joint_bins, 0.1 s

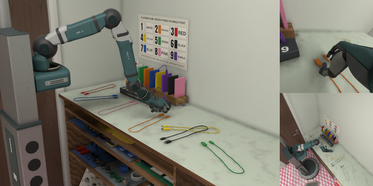R joints 26 63 106 -34 35, 590 -221 25, 35 22 -91, 60 -80 4, 13, tips 18 27 106, 17 67 108, 6 43 74. Torso joints 741. Base. Camera -550 -1573 732, 56 76 -32, 80 -60 -1

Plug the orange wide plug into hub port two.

126 132 124 127 131 34 128 128 128 128 128 128 128 128 128 128 128 128 128
